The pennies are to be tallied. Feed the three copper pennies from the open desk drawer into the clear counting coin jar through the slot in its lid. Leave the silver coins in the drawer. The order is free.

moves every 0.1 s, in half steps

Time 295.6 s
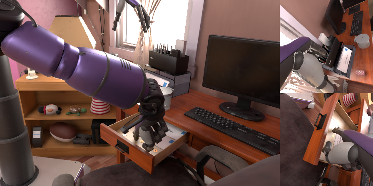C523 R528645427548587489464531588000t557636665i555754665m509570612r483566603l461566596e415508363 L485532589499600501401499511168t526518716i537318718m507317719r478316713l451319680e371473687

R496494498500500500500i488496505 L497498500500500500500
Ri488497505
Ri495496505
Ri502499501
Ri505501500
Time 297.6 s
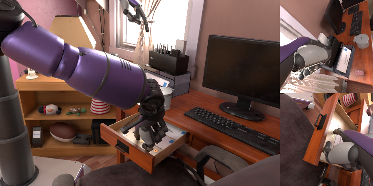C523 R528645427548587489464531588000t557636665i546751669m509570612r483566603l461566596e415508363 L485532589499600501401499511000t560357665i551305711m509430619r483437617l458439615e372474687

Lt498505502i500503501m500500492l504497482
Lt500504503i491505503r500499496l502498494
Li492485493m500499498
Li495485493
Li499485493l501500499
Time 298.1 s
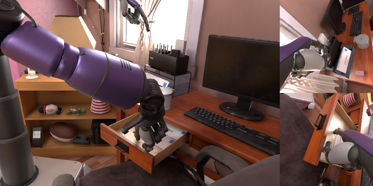C523 R528645427548587489464531588000t557636665i546751669m509570612r483566603l461566596e415508363 L485532589499600501401499511000t558363667i543296707m509430612r483434603l462436597e371474687

Lt500501500i501486492
Li501486492
Li501487492
Li501489492
Li501492493
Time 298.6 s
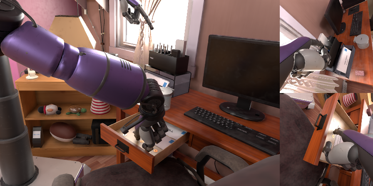C523 R528645427548587489464531588000t557636665i546751669m509570612r483566603l461566596e415508363 L485532589499600501401499511000t558364667i544275695m510429612r483434602l462436596e371474687

Li501492493
Li501490491
Li501489490
Li501490490
Li501490490
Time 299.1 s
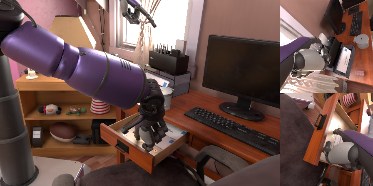C523 R528645427548587489464531588000t557636665i546751669m509570612r483566603l461566596e415508363 L485532589499600501401499511000t558364667i546259681m510429612r483434602l462436596e371474687

Li501490490
L495498504i501493492
L492498506
hold
hold
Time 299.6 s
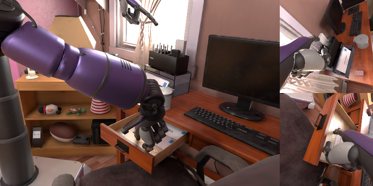C523 R528646427548587489464531588000t557636665i546751669m509570612r483566603l461566596e415508363 L485532589499600501401499511000t558364667i547249670m510429612r483434602l462436596e371473687

Ri501499502 L495494507
R497494500
R497492500i501500500 L497494505
R496488498 L499494496503502500500
R497480497i500501499 L502494480505504503500
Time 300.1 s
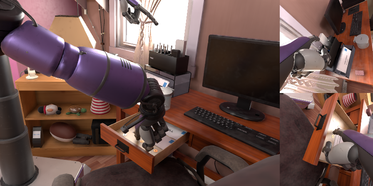C523 R528644427548587489464531588000t557636665i547751670m509570612r483566603l461566596e415508362 L485531589499600501401499512000t558364667i547249669m510429612r483434602l462436596e372474687

R497466497500502500500 L507494458506506508500
R499452496501506502500 L513492447506508511500
R496440495503508503500 L515488436507512512500
R492434491502510506500 L514484426509514514500
R491430486502512506500e515472487 L515484420510514512500
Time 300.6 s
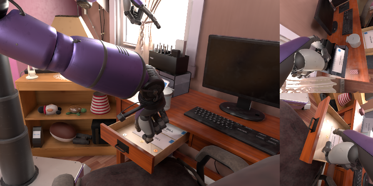C523 R527634426547587488468529590000t557636665i547751669m509570612r483566603l461566596e414503351 L488530576490599507402488519000t558364667i547249669m510429612r483434602l462436596e394489670

R486428477504514507500 L520486411511514514500
R477428469505518509500 L521486403511516517500
R463438453507524512500 L517488398511516517500
R449452436509528514500 L511494400511516514500
R439464423509528514500e466486440 L500514412512512508500e579486414
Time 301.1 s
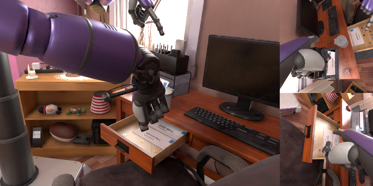C523 R518615415538591484486522597000t557636665i547751669m509570612r483566603l461566596e408494330 L492527549473593523411467530000t558364667i547249669m510429612r483434602l462436596e426495640

R435468419508530516500e462484441 L488536426510508502500e557468450
R434470417508532516500e458486444 L474560444507502496500e537462482
R432472418508532516500e455486446 L463578458505498493500e518480493
R434472417508530516500e454486450 L455588465505496491500e499516486
R435470416508530516500e452482451 L452594467505496491500e490542475
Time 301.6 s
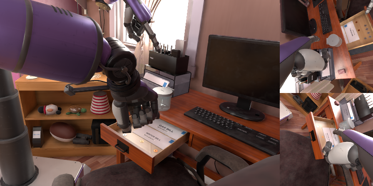C523 R500606394523596485514513598000t557636665i547751669m509570612r483566603l461566596e390487307 L486543534473589536411462527000t558364667i547249669m510429612r483434602l462436596e436489630

R433472416508532516500e452480454 L451598466506496492500
R433474416508532516500e451480457 L451598466506496492500
R441474422507528515500e459480466 L451598466506496492500
R445478431507524515500 L449598467509496492500
R458486449505518512500 L452596467509498492500
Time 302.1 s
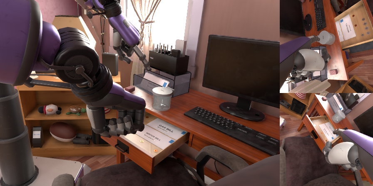C523 R483599373508599489539507592000t557636665i547751669m509570612r483566603l461566596e370478291 L474570525477587543408466519000t558364667i547249669m510429612r483434602l462436596e433503619

R473492468500512510500 L454596466509498492500
R486496486 L454596466509496492500e485546445
R495498497498502504500 L452598467509496492500e484544443
L453596469509496492500e481544443
L456594469509496492500e480544441
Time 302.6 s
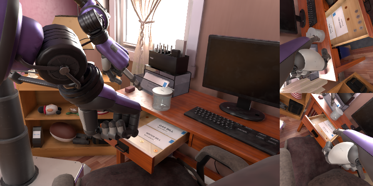C523 R479598369504599490544507589000t557636665i547751669m509570612r483566603l461566596e366476289 L463596516480583552405470511000t558364667i547249669m510429612r483434602l462436596e428516603

L466590471509496492500e479540440
L477586475508494491500e480536438
L486580480508490491500e480530438
L492578484508488491500e479528437
L499574486508488488500e480524436
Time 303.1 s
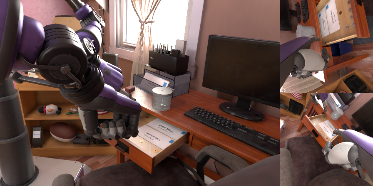C523 R479598368504599490544508589000t557636665i547751669m509570612r483566603l461566596e367476289 L458619510480577561403475499000t558364667i547249669m510429612r483434602l462436596e422526583

L501570489507490486500e480520436
L500560490505492488500e483516444
L499548493502492490500
L499534496499496493500
L500522500498498494500
